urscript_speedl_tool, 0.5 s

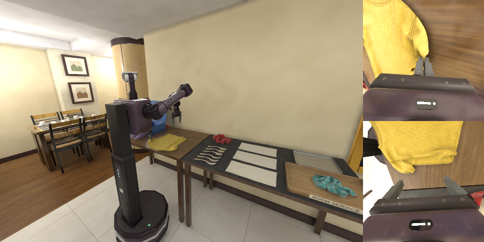R -59 403 1407, 0 100 0, 55 0 84, 110. L -377 624 1517, 35 91 -23, -75 42 50, 3. Base. Camera 656, -1 26 96, 100 3 0

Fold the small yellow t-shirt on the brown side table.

speedl(in_tool([-0.003, 0.000, 0.000, 0.00, 0.00, 0.00]), a=5) # right
rq_move(1) # right
speedl(in_tool([-0.001, -0.003, 0.001, 0.00, 0.00, 0.00]), a=5) # left
rq_move(254) # left
set_base([0.000, 0.000, 0.000])
